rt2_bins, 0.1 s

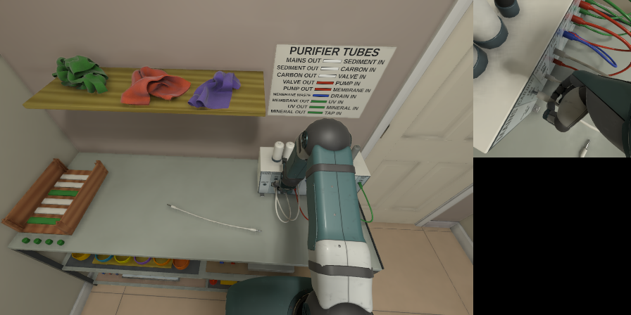R 609 12 925, 39 57 -72, -1 -78 -63, 0, tips 18 38 105, 19 53 107, 7 44 69. Base. Head 2 48. Camera 19 176 1794, 67 2 -74, 4 -100 0

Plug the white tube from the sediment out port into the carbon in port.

0 128 128 128 128 128 128 255 128 128 128 128 128 128 128 128 127 128 128 128 128 128
